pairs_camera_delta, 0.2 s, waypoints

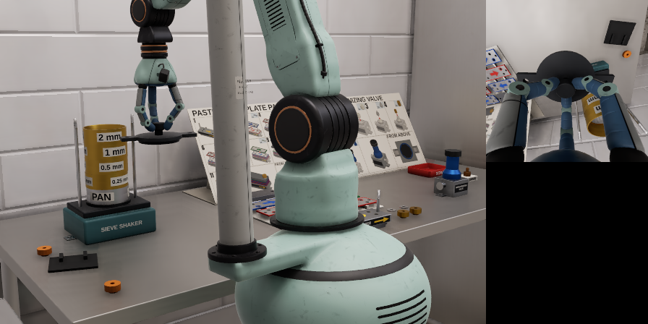R -194 -84 1348, 1 98 20, -99 -2 17, 22, tips 0 -22 144, 16 8 145, -16 8 145. Base. Camera 460, 0 -98 -20

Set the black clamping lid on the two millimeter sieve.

position x=-60 y=-45 z=-29 rotation rx=-0.6 ry=-13.4 rz=-2.7 grip=-14 thumb thumb_x=+0 thumb_y=+26 thumb_z=-15 index index_x=-35 index_y=-19 index_z=-29 middle middle_x=+36 middle_y=-19 middle_z=-30 | base forward=+0 left=+0 turn_left=+0.0
